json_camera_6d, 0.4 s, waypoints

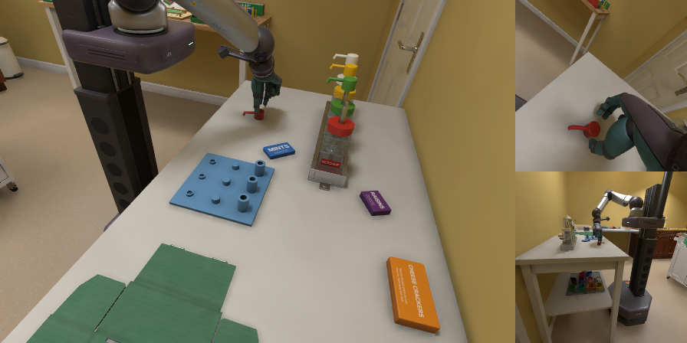R 8 -207 868, -7 77 63, 30 -59 75, 46, tips 15 16 124, 24 77 125, 7 77 125, -10 40 66, -22 39 60. Base. Camera 1289, 7 -77 -63
{"arm": {"position": [0.008, -0.207, 0.868], "rotation": [-0.951, -0.242, 0.193, 0.302, -0.585, 0.752], "gripper": 0.046, "thumb": [0.015, 0.016, 0.124], "index": [0.024, 0.077, 0.125], "middle": [0.007, 0.077, 0.125], "ring": [-0.010, 0.040, 0.066], "little": [-0.022, 0.039, 0.060]}, "base": [0.000, 0.000, 0.000]}

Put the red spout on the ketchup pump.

{"arm": {"position": [0.006, -0.189, 0.882], "rotation": [-0.951, -0.242, 0.193, 0.302, -0.585, 0.753], "gripper": 0.046, "thumb": [0.015, 0.016, 0.124], "index": [0.024, 0.077, 0.125], "middle": [0.007, 0.077, 0.125], "ring": [-0.010, 0.040, 0.066], "little": [-0.021, 0.039, 0.059]}, "base": [0.000, 0.000, 0.000]}
